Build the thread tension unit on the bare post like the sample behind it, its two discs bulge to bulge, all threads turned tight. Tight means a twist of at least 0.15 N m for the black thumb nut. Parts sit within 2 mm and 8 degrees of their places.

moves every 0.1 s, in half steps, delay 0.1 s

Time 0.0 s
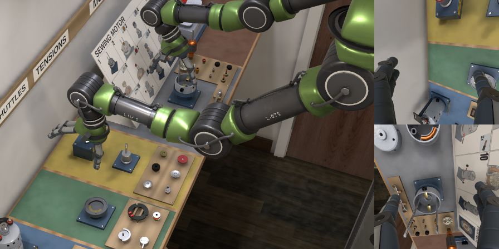C544 R516827644500600500408500539126t500425646i512574647m488574647e574741616 L450816546456588519581548466126t500575645i512426647m488426647e540754507

R506496498 L502498498
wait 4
L504498500
hold
hold
hold
L504498500500502500500t500499500i500501500m500501500
L514498503496516500500t500491500i500509500m500509500
L526498507490530501500t500488500i500512500m500512500
L545500514486542501500t500489500i500511500m500511500
L559500519486546499500t500489500i500511500m500511500
L567502522486548499500t500489500i500511500m500511500
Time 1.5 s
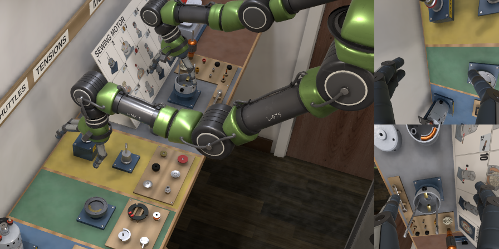C544 R516827643500600500408500539126t500425646i512574647m488574647e574741616 L454817548459589521574546450107t500563646i512439647m488439647e544757508

L573502524484548499500t500489500i500511500m500511500
L576502526484548501500t500489500i500511500m500511500
L578502526484548501500t500489497i500511496m500511496
L578504526484548499500t500489493i500511492m500511492
L578502526484548499500t500488487i500513486m500513486
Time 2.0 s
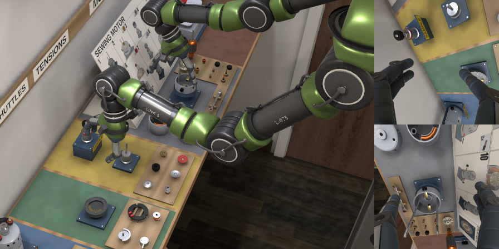C544 R516827644500600500408501539126t500425646i512574647m488574647e574741616 L469817553467591524552539424071t500545644i512457645m488457645e554763509

L576502526486548499500t500488486i500512487m500512487
L576502526486548499500t500491492i500507494m500507494
L576502526486548499500t500495498
L576502526484548501500t500499499i500501499m500501499
L578504526484548501500t500498498i500502498m500502498
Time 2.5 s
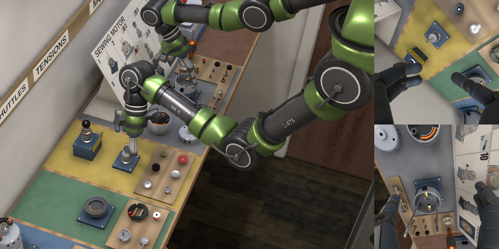C544 R516827644500600500408500539126t500425646i512574647m488574647e574741616 L483818558475594524526530408044t500531631i512470632m488470632e562767509

L578504526484548499500t500499498
L576504526486548499500t500496498i500503499m500503499
L576502526486548499500t500499500i500501500m500501500
L576504526486548499500
L576504526484548499500
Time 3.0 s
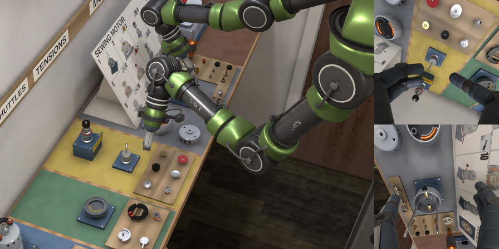C544 R517827644500600500408500539126t500425646i512574647m488574647e574741616 L499819564483596521492520402038t500528629i512472631m488472631e571770509

L576510526484548499500
L574518526486548501500
L569528524486550501500
L563538523486548501500
L557548519486548499500
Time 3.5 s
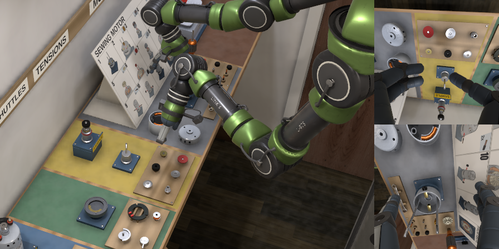C544 R517827644500600500408500539126t500425646i512574647m488574647e574741616 L515823570490599514456508411039t500529630i512472631m488472631e580773508

L551556517486548499500
L545564514486548499500
L541566514484548499500
L537562510484548499500
L531554510486548501500
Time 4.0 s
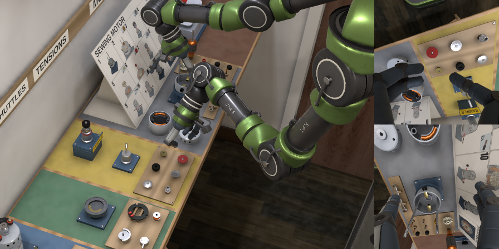C544 R517827644500600500408500539126t500425646i512574647m488574647e574741616 L525835574494600505428500430039t500529630i512472631m488472631e584774508

L524542507486550501500
L516530505488546501500
L510516501490534501500
hold
hold
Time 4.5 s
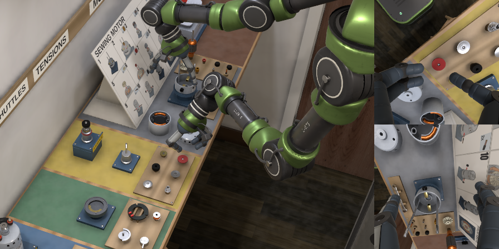C544 R517827644500600500408500539126t500425646i512574647m488574647e574741616 L529843575494600498411494455039t500529630i512472631m488472631e586774508

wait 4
L502498498
L504498496
hold
hold
L502498498
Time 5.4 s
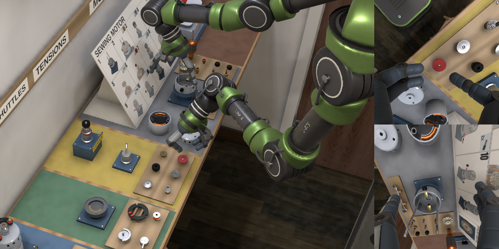C544 R517827644500600500408500539126t500425646i512574647m488574647e574741616 L529843575494600497410494457039t500529630i512472631m488472631e586774507

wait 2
L496506500
L492518500
L486534501
L484544501
L486542501
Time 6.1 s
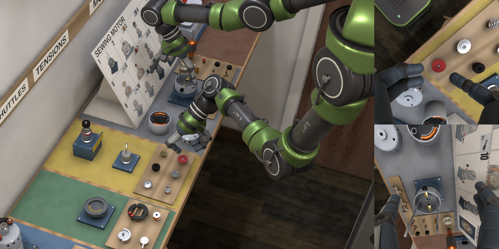C544 R517827644500600500408500539126t500425646i512574647m488574647e574741616 L528846575494600497410494457039t500529630i512472631m488472631e585774509

L492536498
L498528498
L500522498
L502518498
L502514498
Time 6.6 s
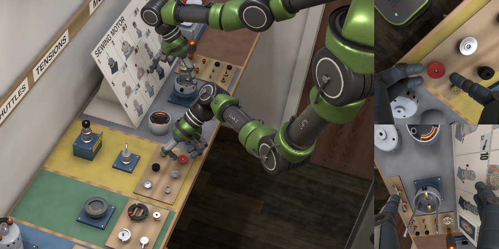C544 R517827644500600500408500539126t500425646i512574647m488574647e574741616 L526853575494600497410494457039t500529630i512472631m488472631e583773511

hold
hold
hold
hold
Lt500495500i500505500m500505500
hold
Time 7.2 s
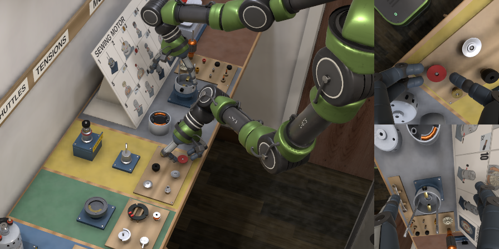C544 R517827644500600500408500539126t500425646i512574647m488574647e574741616 L526855575494600497410494457037t500528630i512473631m488473631e583773512

Lt500495500i500505500m500505500
Lt500495500i500505500m500505500
Lt500495500i500505500m500505500
Lt500495500i500505500m500505500
Lt500495500i500505500m500505500
